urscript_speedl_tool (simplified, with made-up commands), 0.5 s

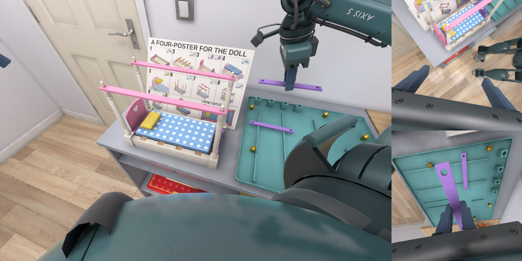R 269 251 393, 29 95 -6, 22 -1 97, 17. L -366 141 250, 41 90 17, 39 0 -92, 110. Base. Head -27 49. Camera 494, 0 76 65, 100 0 0

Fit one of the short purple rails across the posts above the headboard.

right: speedl(in_tool([0.153, -0.026, -0.176, -0.19, 0.00, -0.59]), a=5)
right: rq_move(255)
left: speedl(in_tool([0.000, 0.000, 0.000, 0.00, 0.00, 0.00]), a=5)
left: rq_move(0)
set_base([0.000, 0.000, 0.000])
set_head([0.00, 0.00])
